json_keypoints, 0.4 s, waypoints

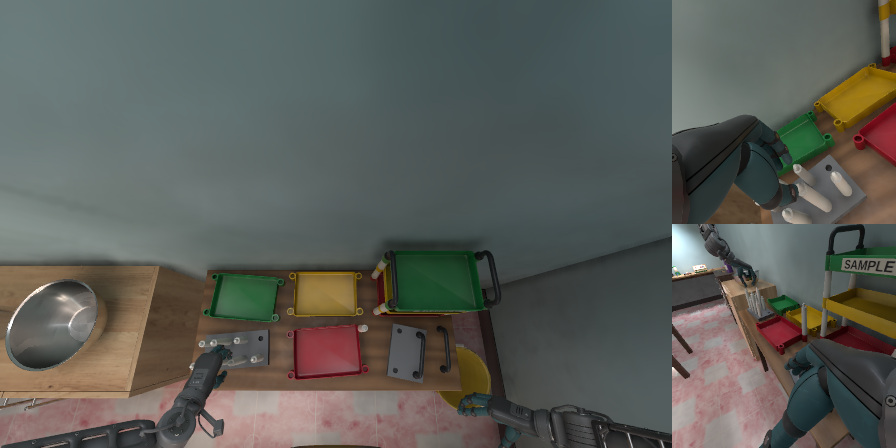R -22 -380 214, -50 36 -78, 69 71 -11, 96, tips 15 -12 123, 21 106 124, 4 106 125, -13 107 122. L 125 312 217, 0 -1 -100, -100 1 0, 26, tips 15 -26 124, 24 -67 125, 6 -67 125, -10 -40 66. Base. Head 0 69. Camera 216 0 1078, 36 0 -93, 0 -100 0
{"right": {"points": [38.3, -424.1, 308.3, -62.2, -421.9, 220.7, 18.0, -339.1, 207.6], "thumb": [15.0, -12.1, 123.1], "index": [21.1, 105.7, 124.2], "middle": [4.0, 106.4, 125.3], "ring": [-12.5, 106.7, 121.6]}, "left": {"points": [125.5, 313.4, 336.6, 102.0, 312.5, 216.7, 148.4, 312.1, 216.6], "thumb": [15.4, -25.9, 124.2], "index": [23.8, -67.5, 125.4], "middle": [6.2, -67.2, 124.9], "ring": [-9.9, -39.9, 65.8]}, "base": [0.0, 0.0, 0.000], "head": [0.001, 1.200]}

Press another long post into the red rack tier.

{"right": {"points": [38.2, -424.4, 308.5, -62.2, -422.3, 220.9, 17.9, -339.5, 207.8], "thumb": [14.9, -12.0, 123.1], "index": [21.1, 105.6, 124.3], "middle": [3.9, 106.3, 125.3], "ring": [-12.6, 106.7, 121.6]}, "left": {"points": [124.4, 319.8, 329.3, 100.9, 318.9, 209.3, 147.3, 318.5, 209.2], "thumb": [15.4, -26.0, 124.2], "index": [23.9, -67.7, 125.5], "middle": [6.2, -67.7, 125.0], "ring": [-9.9, -39.9, 65.9]}, "head": [-0.002, 1.200]}
